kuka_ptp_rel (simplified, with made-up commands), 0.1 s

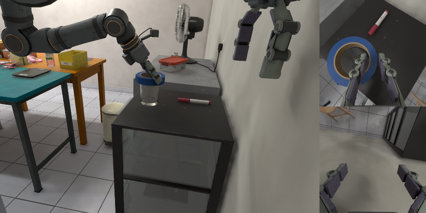R joints 55 -17 59 -11 -115 9, 623 -75 261, 0 0 -100, 0 100 0, 106. L joints -16 11 125 -11 -77 -144, 455 315 122, 53 31 -79, 50 -86 0, 26. Torso joints 878. Camera 479 -399 329, 0 91 -41, 100 2 6

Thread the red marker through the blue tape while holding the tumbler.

R: GRIP(106.0)
L: PTP_REL {A1 0.93, A2 -0.01, A3 1.28, A4 0.03, A5 -1.96, A6 -0.61}
L: GRIP(42.2)
